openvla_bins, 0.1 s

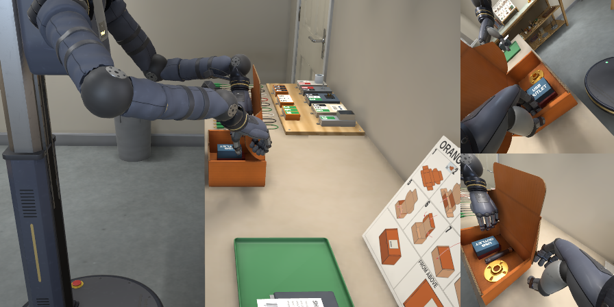R 42 -15 1364, -11 69 71, 87 -28 41, 30, tips 15 25 124, 21 70 125, 4 69 125, -13 70 121, -27 72 109. L 14 -66 1653, -2 90 44, -1 -44 90, 3, tips 16 -37 124, 20 -55 125, 4 -54 124, -13 -54 121, -28 -53 109. Base. Camera 1505, 3 -92 -40

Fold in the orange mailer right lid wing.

125 124 134 130 141 134 79 128 128 128 128 128 128 128 128 128 128 128 128 128 128 128 128 128 128 128 128 128 0 128 128 128 128 128 128 128 128 128 128 128 128 128 128 128 128 128 128
